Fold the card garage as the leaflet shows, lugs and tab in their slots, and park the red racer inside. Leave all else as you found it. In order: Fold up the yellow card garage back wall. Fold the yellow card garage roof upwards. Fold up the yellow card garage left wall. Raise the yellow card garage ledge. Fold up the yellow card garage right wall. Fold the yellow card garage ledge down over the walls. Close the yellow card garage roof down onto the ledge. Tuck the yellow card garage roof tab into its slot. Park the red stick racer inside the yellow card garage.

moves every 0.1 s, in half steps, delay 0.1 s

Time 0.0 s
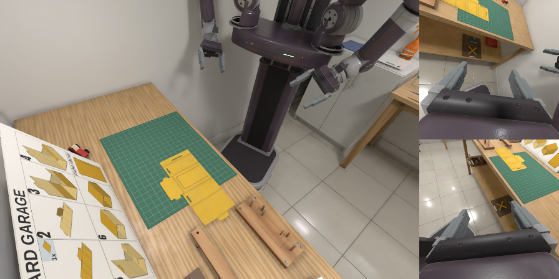C545 R516623482512556418408475469094e504522532 L595612422421560488462466586094e645510419

hold
B502502498
B507509495
B515518489
B522527484
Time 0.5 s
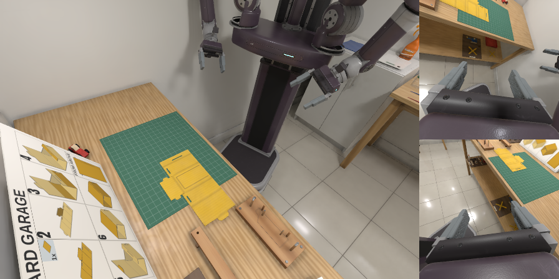C545 R516623480511555417408475471094e506522529 L595612419421560489463467587094e645510414

B529535479
B535542474
B539546471
B541549470
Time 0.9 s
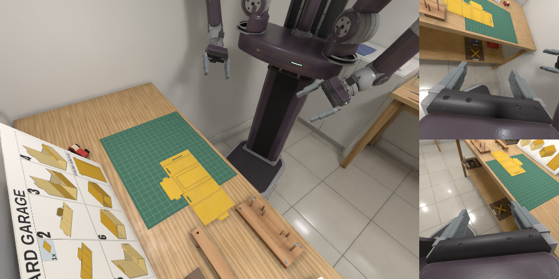C545 R522623464505556417406475477094e514522515 L596612397420560495469466589094e645510390

R498500501 B544552468
B544552467
L501500497 B543550468
B540548471
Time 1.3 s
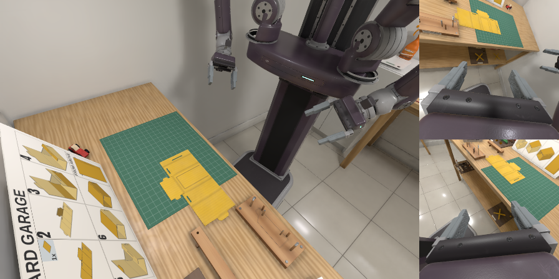C545 R526623444497556417404475487094e523522495 L593612370420560503478466591094e642510358

B536543474
B530536477
B525530481
B517521487
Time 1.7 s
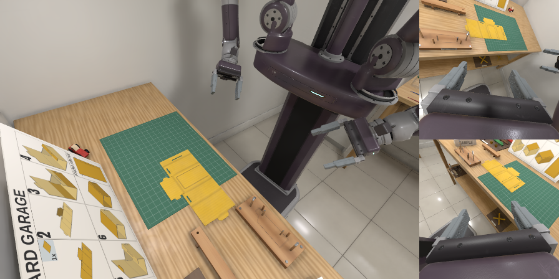C545 R528623429492556418403475492094e528522483 L590613352420560508484466593094e638510340

B510512493
hold
hold
hold
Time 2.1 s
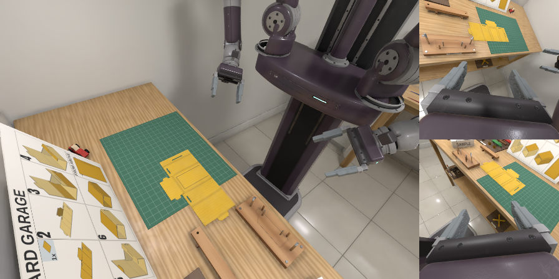C545 R528623426491556418403475494094e529522477 L589612348421560509485466593094e637510332

hold
hold
R499500491513464515472 L486500500481536496460
R495500489528430529500 L471500508461572496460
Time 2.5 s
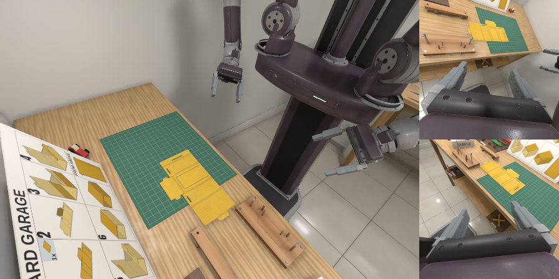C545 R528623426492556418404475492094e529522477 L589612348421560510487467594093e637510332

R485500486532414539500 L461500507452586497460
R481500484530414543500 L462500505450586498460
R478498479528414544500 L461498503450588501461
R474496477526416545500 L462498502449588504500
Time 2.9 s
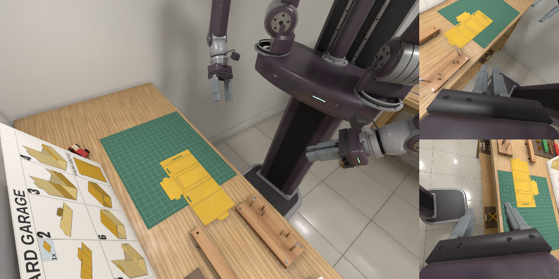C545 R524623422520578441445459427066e527511455 L580613349440572534553505585000e618503337

R468494476523416547500 L461500500450588505500
R463494472521416551500 L458498500449588506500
R459492465519418552500 L456498499450588508500
R457490462516418552500 L454498498452586509500
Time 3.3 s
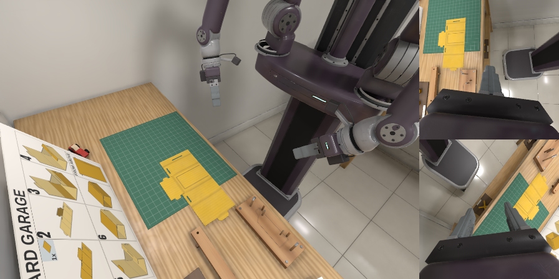C545 R516622415517593468514466407066e532505441 L570613348461584537591530528000e606499346

R456488458515418553500 L453498496452586509500
R451486451513418557500 L452498497452586511500
R451486447511420558500 L449498496450586513500
R451484444510420556500 L449498496453586513500
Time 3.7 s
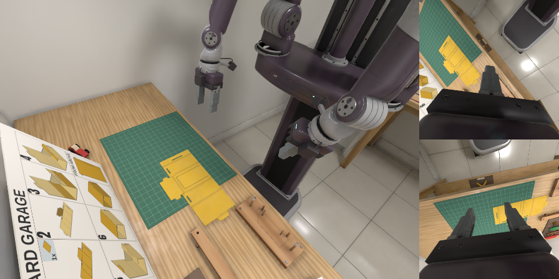C545 R506620405492598482573493432066e538502432 L559613347475594525584534458000e598497353

R449482438508420558500 L449496496453588513500
R449480433505420557500 L449496496452588511500
R451480429502420559500e513516486 L446496496453586513500e486498519
R454478427499418559500e512516496 L446496499453588513500e476502529
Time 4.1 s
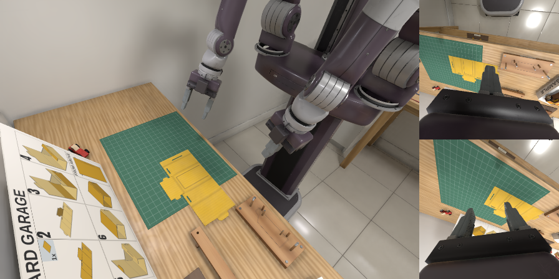C545 R495616390464590473593533485066e539503426 L547612346478597507536515408000e593497360

R458478425497420558500 L447496500453586513500
R461478422494420558500 L446494503455586512500
R464480420491420560500 L445496502455588512500
R469480424488420560500 L446494503455588512500
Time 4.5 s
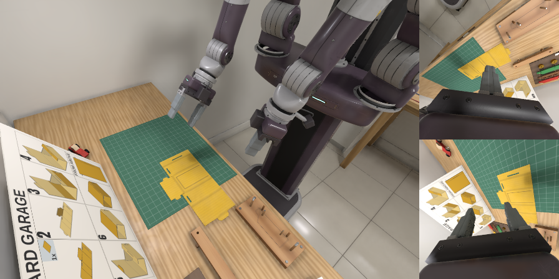C545 R488612375454573449571564528066e538507424 L537611346470595492481486403000e589498364

R474480428485420559500 L449494506455588512500e476506512
R479480432484420557500 L450494508454588515500e476504507
R486482437482422559500 L451496510455588516500
R490486446482422561500 L452496511455588516500
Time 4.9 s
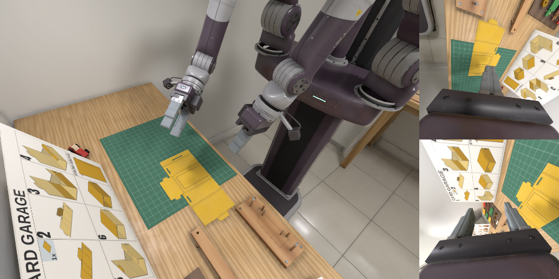C545 R482608357471546416505589546066e525520423 L524610348452587486427452451000e584500367

R494488456482424561500 L456494514456588518500
R499492464484426562500 L460496516456588518500
R501494470487426565500 L461496517458588520500
R501496477489428568500 L465496517460586523500
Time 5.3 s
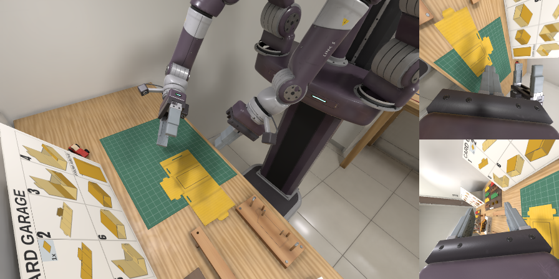C545 R482606347505530405445580522066e514532422 L514609352436576496425438520000e582504364

R503500483490428570500 L469496519459588526500
R506502488493430571500 L474496518461588527500
R507504493496430571500 L478496520460588530500
R507508495499430569500 L482496520462586533500
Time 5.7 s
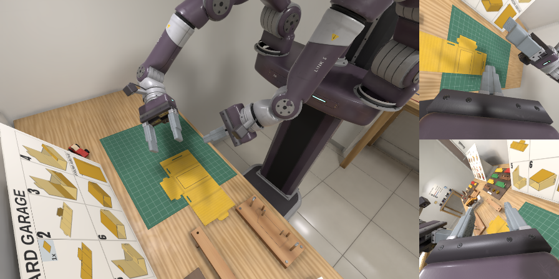C545 R483606344534534412413547485066e509539420 L508609356428567517461441571000e580508360

R506510498502428569500 L486496519463586535500
R506510501502432567500 L491496518462586536500
R503506501501460540500 L496496515463584538500
R503500501500486514500 L500496514465584537500
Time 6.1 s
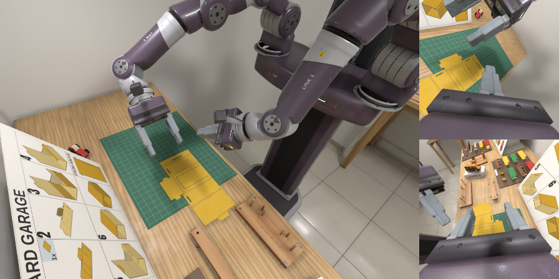C545 R483609344551557435420504441066e506544414 L505609361433557548535468588000e576517351

L505498514465580537500
L505500511470574533500
L505500507479550522500
L504500502490522510500
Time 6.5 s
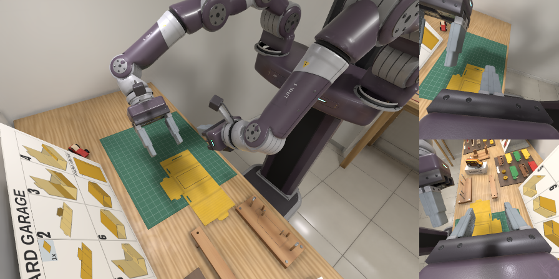C545 R483609344551557436420504440066e506544414 L505609363450557565578498562000e573523348

L504498502498506504500
hold
hold
hold
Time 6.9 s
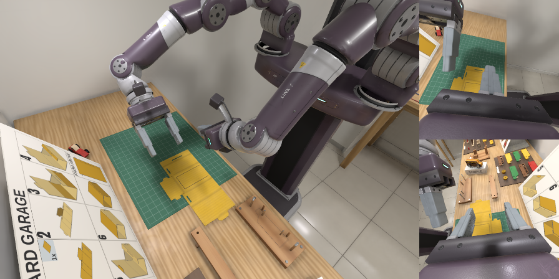C545 R484608344551557436420504440066e506544414 L505609363451557566580500560000e573523348

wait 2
R506496501
L504496502
R506496501
R504498502 L503498501
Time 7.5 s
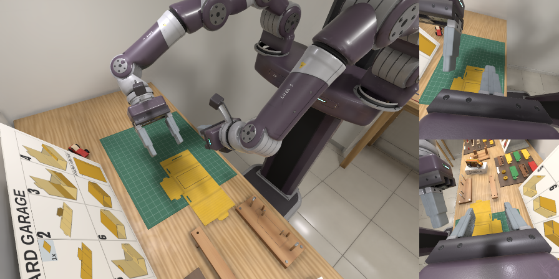C545 R484608344551557436420504440066e507544414 L505609363451557566580500560000e573523348

hold
hold
R503500501 L503500501
R503510501e502520499 L503510501e499514498
R503524501e502534499 L503524501e499528498
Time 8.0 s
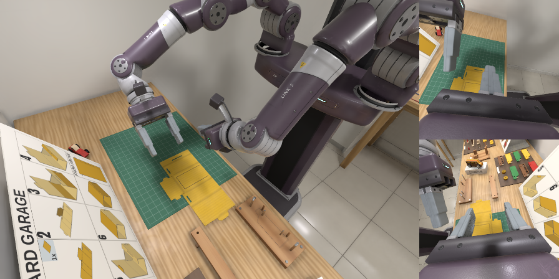C545 R484609344551557436420504440066e507545414 L505609363451557566580500560000e573524347

R503536501e500544500 L503538501e499540498
R503546501e499550498 L503546501e496548498
R503552501e498552497 L503550501e496552498
R503548501e499550498 L503546501e497550499
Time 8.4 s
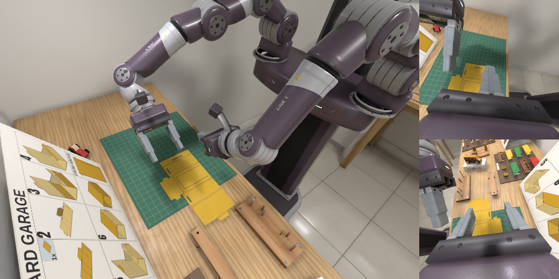C545 R484618344551557436420504440066e507555414 L506618363451557566580499560000e572533347

R503540501e499546498 L503542501e500546500
R503542501e499548498 L503544501e499548498
R501540502e499548498 L501542502e497546499
R501542502e499548498 L501542502e499546498
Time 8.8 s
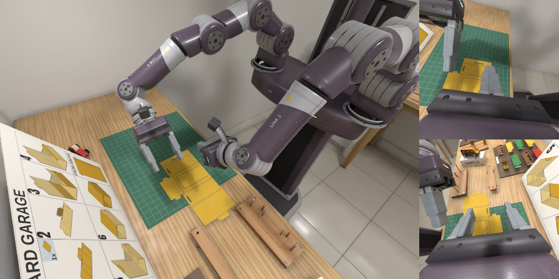C545 R484628344551557436420504440066e507564414 L506628363451557566580500560000e572543347

R503540501e499544498 L503538501e500544500
R503540501e499544498 L502538499e500544500
R503538501e500546500 L503540501e499544498
R503536501e500544500 L503538501e499542498
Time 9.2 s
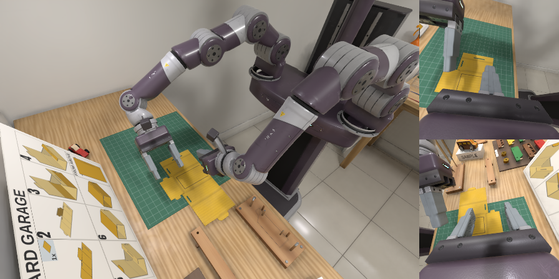C545 R484637344551557436420504440066e507573414 L506637363451557566580500560000e572552347

R503538501e499542498 L503538501e500542500
R503532501e500540500 L503532501e500538500
R503522501e500530500 L503522501e501530502
Re500516500
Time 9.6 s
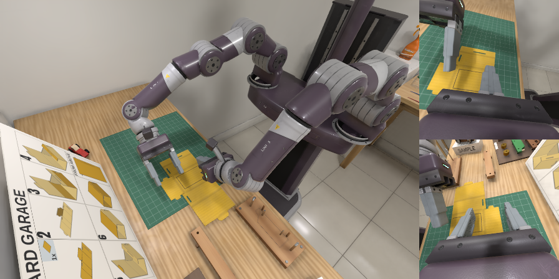C545 R484644344551557436420504440066e507579414 L506644363451557566580500560000e572558347

hold
hold
hold
hold
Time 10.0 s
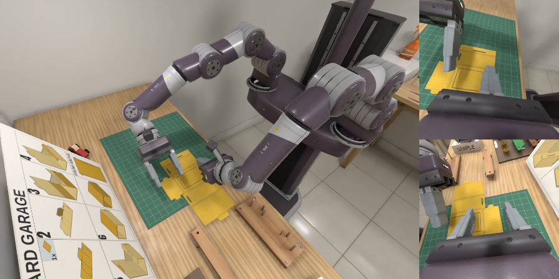C545 R484644344551557436420504440066e507580414 L506645363451557566580500560000e573559348

R504516502 L503516501
R508532504 L504532499
R509542503 L505540497
R509540503501500502500 L505538497498500501500
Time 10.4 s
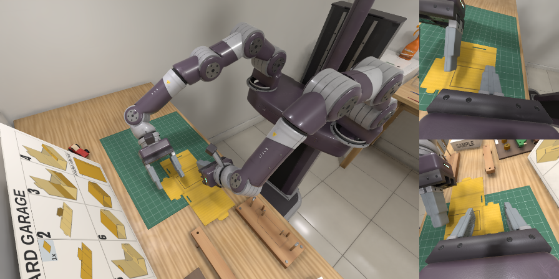C545 R485649344551557436420504440066e507583414 L506649363451557566580500560000e572562347

R507530503 L504532499
R505518504 L503526501
R510508508 L504518502499500498500
R515506511
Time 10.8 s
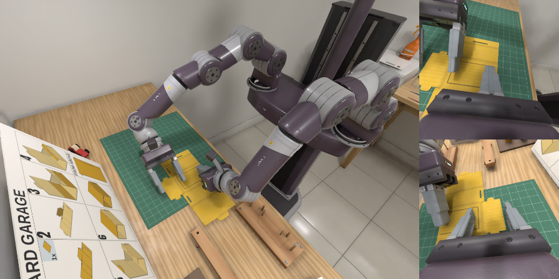C545 R486654345550557435420503440067e507586413 L506654363450556566580501560000e571567346

R515500511503500498500
R511490509
R511480509
R514474510
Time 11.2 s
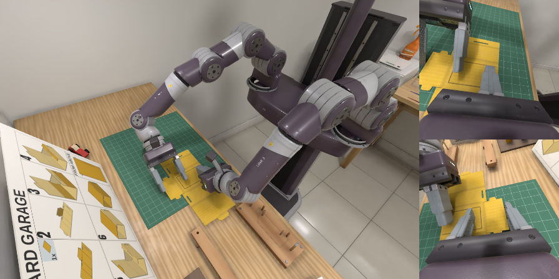C545 R487652346549558435419502441068e508582414 L506654362450556566580501560000e571567345

R519476514
R521480517
R524486517
R521494517
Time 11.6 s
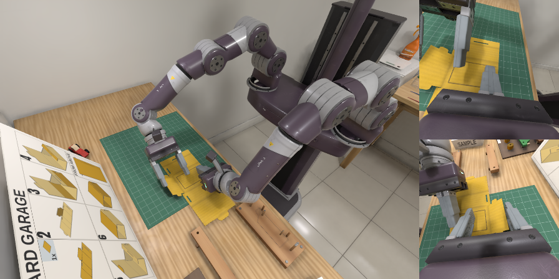C545 R489647347549558434419501441068e509578415 L506654362450556566580501560000e571567345

R515504511
R508510504504498495460
R504512502503498498460
R507512503503498501460
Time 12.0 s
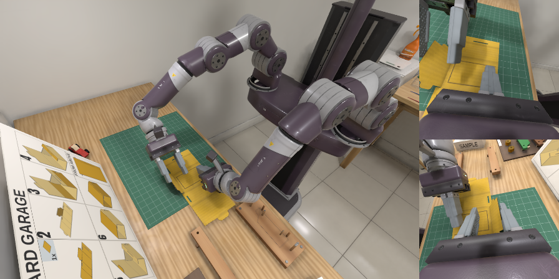C545 R489647348549557435420501440029e510576416 L506654362450556566580501560000e571567345

R503506501499500503471
hold
hold
L503514498
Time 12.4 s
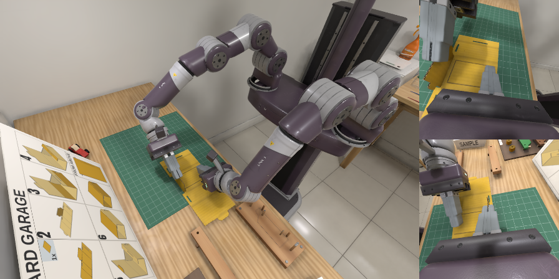C545 R489646348548558434420499440001e510576416 L506654363450556566580501560000e571567345

L507494471
L509474443501500497500
R503514501 L509466421501500502500
R504518502 L513472410501500502500
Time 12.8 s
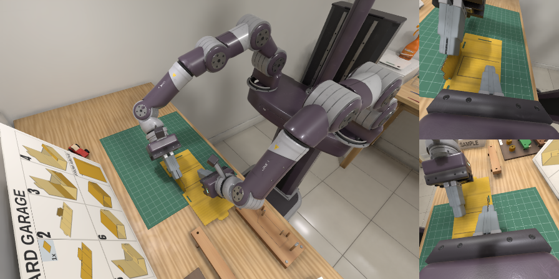C545 R489646348549558434420500440001e510576416 L507651354451557566580500560000e572566343

L517484408502500503500
L517494408
R503518501502500499500 L518502407503500501500
L519508409503500501500
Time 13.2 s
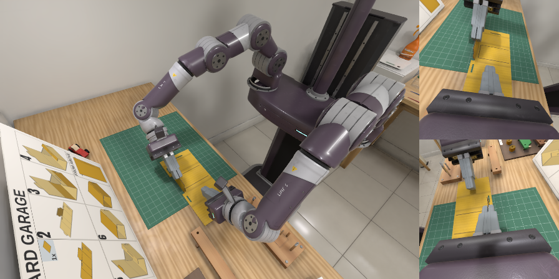C545 R489646348549558434420499440001e510576416 L511648335450555567580500560000e577570332

L524520412502500503500
L529526422
L519524453
L504518488
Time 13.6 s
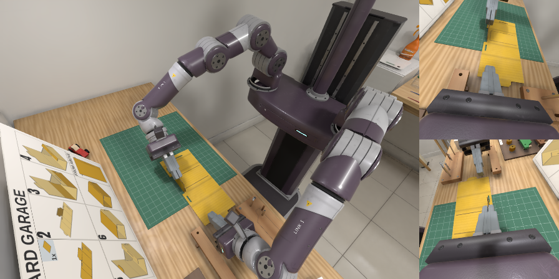C545 R489646348549558435420500440001e510576416 L517653317450553568580500559000e582583321

L496516505
L496514505
L498508501
L498506501
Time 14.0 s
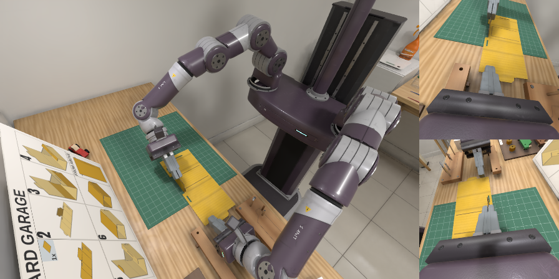C545 R489646348549558435420500440001e510576416 L517655317449553568580500560000e582585321

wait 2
L495506511
L493502517
L491492518
L492480513
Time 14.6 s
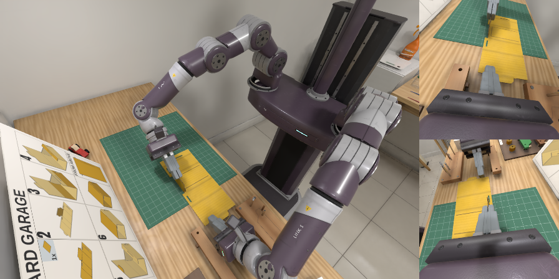C545 R489646348549558435420500440001e510576416 L517655318449554567580501560000e581583322

L491468516
L488466518
L486464522
L482464527
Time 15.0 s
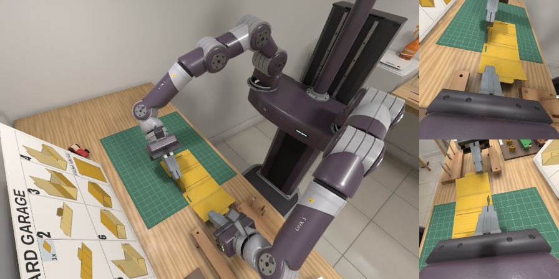C545 R489646348549558435420500440001e510576416 L516648319449554567580501560000e581577324

L480466531
L475470534
L473476538
L477482533
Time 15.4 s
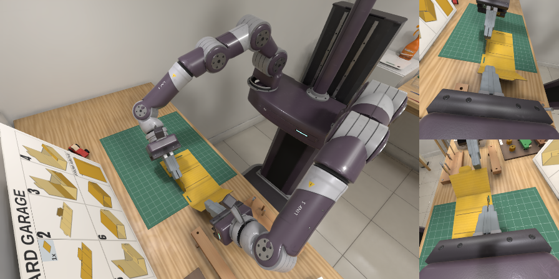C545 R489646348549558435420500440001e510576416 L513641324449554567580501560000e580572326

L504490492497500495500
L536502446489500491500
L544532433486500490500
L535560449488500489500
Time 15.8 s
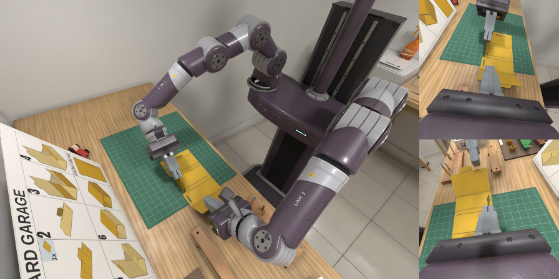C545 R489646348549558435420500440001e510576416 L514639322451558565580500560000e581569326

L519552472490500492500
R504518502 L509524489
hold
L500502500
